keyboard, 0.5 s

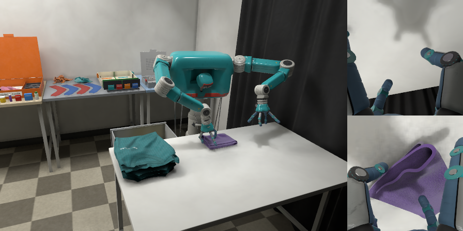R 250 778 1471, 20 98 8, 90 -21 37, 73, tips 0 -43 123, 90 0 114, 0 43 123, -92 0 112. L 593 661 1487, 11 95 -28, 65 15 75, 69, tips 0 41 123, 96 0 108, 0 -41 123, -97 0 108. Base. Camera 1615, 1 39 92, 100 -3 0

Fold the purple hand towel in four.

R> f16 s1 L> d1 w1
